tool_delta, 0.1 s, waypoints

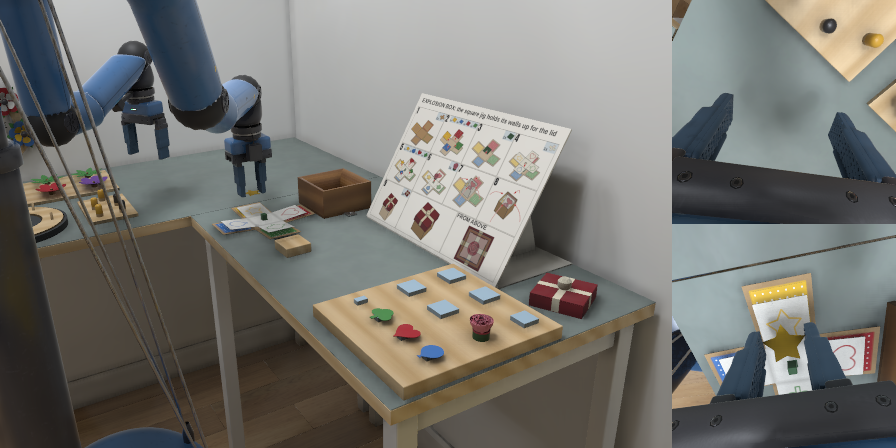R -210 473 1411, 0 100 0, 87 0 50, 39. L -471 405 1520, 0 100 0, -86 0 51, 94. Base. Camera 533, -1 37 93, 100 3 0

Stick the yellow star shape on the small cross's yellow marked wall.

R500500539500499500498 L500499500500500500500 B500500500
